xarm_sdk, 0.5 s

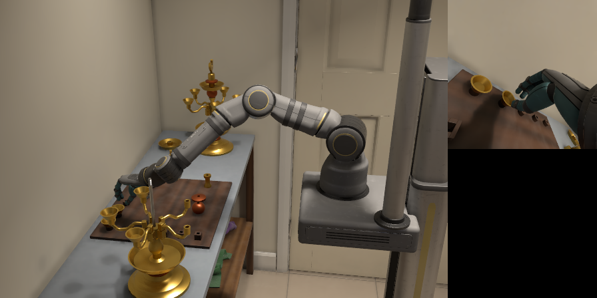R 707 65 79, 36 -12 -93, 88 -30 38, 14, tips 13 26 105, 20 53 105, 5 52 105. Base. Camera 146 1336 857, 17 -89 -42, -98 -18 -2
arm.set_servo_cartesian([707.0, 65.3, 78.9, 157.9, -0.2, 71.1])
arm.set_gripper_position(145)
arm.move_thumb(12.9, 26.0, 104.9)
arm.move_index(19.5, 52.5, 105.0)
arm.move_middle(4.8, 52.3, 105.2)
base.move(0.0, 0.0, 0.0)

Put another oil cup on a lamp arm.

arm.set_servo_cartesian([713.0, 64.5, 49.6, 145.4, -0.2, 70.9])
arm.set_gripper_position(144)
arm.move_thumb(13.0, 25.7, 104.9)
arm.move_index(19.5, 52.6, 105.0)
arm.move_middle(4.8, 52.7, 105.3)
base.move(-0.2, 0.1, 0.0)
